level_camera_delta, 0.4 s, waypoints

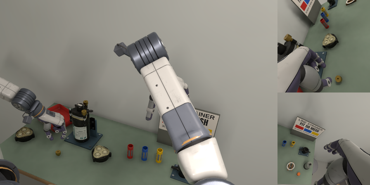R 91 402 591, 0 100 0, 67 0 74, 96, tips 15 -12 123, 21 106 124, 4 106 125, -13 107 122, -28 104 102. L -313 764 855, 0 100 0, -97 0 -25, 16, tips 15 -25 124, 15 -69 126, 6 -43 74, -10 -41 65, -21 -39 59. Camera 875, 3 52 86, 100 -6 0

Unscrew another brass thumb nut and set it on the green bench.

R500500500 L507442505500560501499t500500500i500500500m500500500r500500500l500500500
